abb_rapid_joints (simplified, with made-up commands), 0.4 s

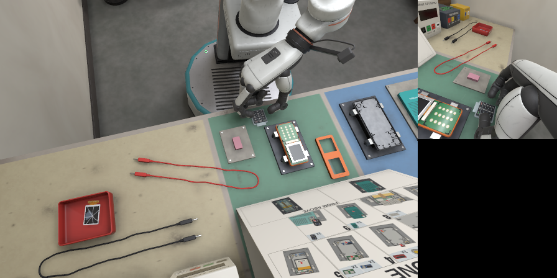R joints -4 -12 135 -70 55 116, 521 -99 20, 38 2 -93, 12 -99 2, 22, tips 24 36 154, 24 97 157, 8 62 105, -14 57 94, -30 55 85. Torso joints 301. Camera 797 -280 605, -35 5 -94, 11 99 1
MoveAbsJ [-4.2,-11.6,135.3,-69.7,55.4,115.8], v10, fine, tool0;
g_MoveTo 22.0;
Set_thumb [23.5,36.3,154.1];
Set_index [24.0,97.3,156.9];
Set_middle [8.4,61.9,105.5];
Set_ring [-13.9,57.0,93.9];
Set_little [-30.0,55.2,84.9];
Set_torso [301.5];

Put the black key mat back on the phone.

MoveAbsJ [-4.3,-10.8,135.8,-70.4,54.7,117.4], v30, fine, tool0;
g_MoveTo 22.4;
Set_thumb [23.5,35.6,154.4];
Set_index [23.9,97.2,156.0];
Set_middle [8.4,62.0,105.7];
Set_ring [-14.1,56.9,93.4];
Set_little [-29.6,55.3,85.0];
